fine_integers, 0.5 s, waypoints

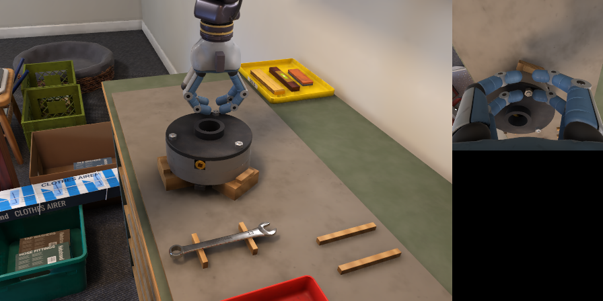R 857 288 103, -1 0 -100, 99 -17 -1, 14, tips 18 -15 131, 18 15 131, -18 15 130, -18 -16 131. Base. Camera 617 -377 483, 31 77 -56, 94 -35 4
85734,28775,10313,-23973,-20231,76,1394,1795,-1525,13103,1842,1469,13106,-1842,1503,13047,-1842,-1574,13067,0,0,0

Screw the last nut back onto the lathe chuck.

84590,28503,10378,-15519,-27271,-34,0,1793,-638,13104,1842,463,13119,-1842,1347,13079,-1842,-717,13075,-1,1,-1
